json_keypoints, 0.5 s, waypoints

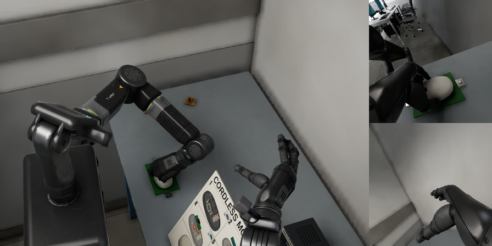R 439 -35 507, -5 98 -20, 90 14 42, 96, tips 15 -12 123, 21 106 124, 4 106 125, -13 107 122, -28 104 102. L 278 342 35, -4 37 -93, 99 12 0, 33, tips 15 -14 124, 13 -79 125, 6 -45 63, -10 -43 56, -22 -42 51. Base. Camera 114 -647 1300, 17 68 -72, 97 -24 0
{"right": {"points": [445.6, -152.5, 531.5, 387.2, -43.0, 482.9, 491.3, -27.3, 531.6], "thumb": [14.9, -12.0, 123.1], "index": [21.1, 105.6, 124.2], "middle": [3.9, 106.3, 125.3], "ring": [-12.5, 106.7, 121.6], "little": [-28.1, 104.4, 102.2]}, "left": {"points": [283.1, 297.8, 146.6, 304.3, 345.0, 35.2, 251.8, 338.7, 35.0], "thumb": [14.8, -14.0, 124.2], "index": [13.1, -79.1, 125.1], "middle": [6.1, -44.6, 63.2], "ring": [-10.0, -43.2, 56.3], "little": [-22.2, -41.8, 51.2]}, "base": [0.0, 0.0, 0.000]}

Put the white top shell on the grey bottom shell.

{"right": {"points": [445.2, -153.0, 531.9, 386.8, -43.6, 483.1, 491.0, -27.9, 531.5]}, "left": {"points": [282.7, 297.1, 134.4, 296.2, 343.2, 22.8, 259.0, 338.6, 22.7], "thumb": [19.8, -60.9, 108.3], "index": [21.3, -34.0, 108.8], "middle": [6.1, -44.6, 62.2], "ring": [-10.4, -42.6, 55.7], "little": [-21.9, -41.7, 51.5]}, "base": [-0.2, 0.4, 0.000]}
